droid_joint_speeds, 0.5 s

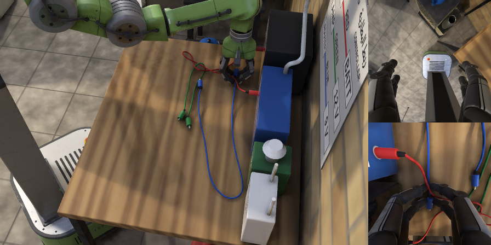R joints 19 8 40 47 136 119 -18, 524 -371 29, -4 -5 -100, -75 67 0, 0, tips 19 -9 145, 18 8 144, -18 13 146, -18 -12 146. L joints -15 -43 76 82 116 153 -139, 370 117 138, 0 0 -100, 0 -100 0, 126, tips 18 74 147, 18 -74 147, -18 -74 147, -18 74 147. Torso joints 805. Base. Camera -70 -1006 934, 33 51 -80, 83 -56 -1

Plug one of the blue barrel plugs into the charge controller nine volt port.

[-0.09, 0.05, 0.06, -0.03, -0.08, 0.13, 0.01, 1.00, 0.000, -0.015, 0.007, 0.000, 0.021, 0.011, 0.000, 0.021, 0.010, 0.000, -0.021, 0.011, 0.00, 0.00, 0.00, 0.00, 0.00, 0.00, 0.00, 0.00, 0.000, 0.000, 0.000, 0.000, 0.000, 0.000, 0.000, 0.000, 0.000, 0.000, 0.000, 0.000, 0.000, 0.000, 0.000, 0.000]
